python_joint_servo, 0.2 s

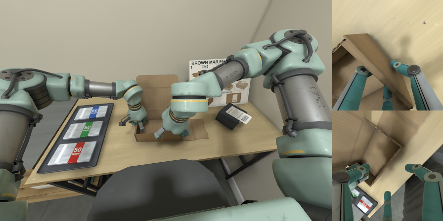R joints 109 26 -96 141 -127 97 88, 365 -60 154, 33 11 -94, -95 2 -33, 89, tips 0 -53 147, 45 26 146, -45 26 147. L joints 99 21 -114 99 -108 83 130, 491 84 27, 0 2 -100, 20 98 2, 4, tips 0 15 149, 5 -5 141, -7 -4 140. Torso joints 295. Base. Camera 106 -11 531, 69 -9 -72, -13 -99 0
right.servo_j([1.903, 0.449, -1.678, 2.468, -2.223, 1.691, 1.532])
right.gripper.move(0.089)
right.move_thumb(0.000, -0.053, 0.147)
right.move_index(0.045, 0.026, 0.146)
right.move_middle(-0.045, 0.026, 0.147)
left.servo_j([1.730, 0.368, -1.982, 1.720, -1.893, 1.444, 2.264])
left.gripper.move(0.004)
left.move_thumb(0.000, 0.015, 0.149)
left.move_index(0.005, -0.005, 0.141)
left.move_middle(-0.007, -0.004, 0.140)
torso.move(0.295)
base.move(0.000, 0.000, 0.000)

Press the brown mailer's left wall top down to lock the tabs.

right.servo_j([1.930, 0.266, -1.735, 2.477, -2.335, 1.759, 1.601])
right.gripper.move(0.090)
right.move_index(0.046, 0.026, 0.147)
right.move_middle(-0.046, 0.027, 0.147)
left.servo_j([1.730, 0.371, -1.980, 1.721, -1.892, 1.442, 2.263])
left.gripper.move(0.000)
left.move_thumb(0.000, -0.002, 0.140)
left.move_index(-0.005, 0.003, 0.132)
left.move_middle(0.001, 0.005, 0.133)
